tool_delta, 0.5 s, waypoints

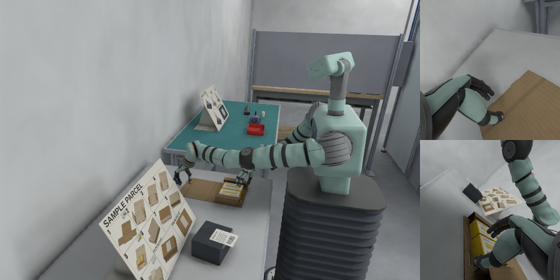R 177 743 1235, -32 90 -30, -66 -43 -62, 50, tips 13 8 104, 18 71 105, 3 71 105. L -106 752 1263, 22 98 -1, 94 -21 -28, 36, tips 13 -15 104, 18 -64 105, 3 -63 105. Base. Camera 787, 1 38 92, 100 -2 0

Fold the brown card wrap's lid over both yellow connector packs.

R500500500500500500499t500500500i500500500m500499500 L499502500500500500501t500500500i500500500m500500500 B500500500
